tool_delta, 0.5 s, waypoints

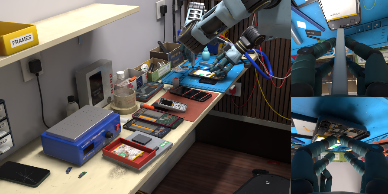R 273 604 1542, -71 70 5, -7 0 -100, 3, tips 17 -11 129, 19 7 127, -19 17 131, -19 -17 131. L 169 563 1631, -11 98 16, -74 3 -68, 7, tips 19 13 131, 19 -10 131, -19 -3 129, -19 7 131. Base. Camera 645, -2 42 91, 100 5 0

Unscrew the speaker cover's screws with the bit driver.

R506499506500501500515t501494502i500509504m500500500r500501500 L505487496519503595493t499484493i499524487m500518489r500478488 B500500500
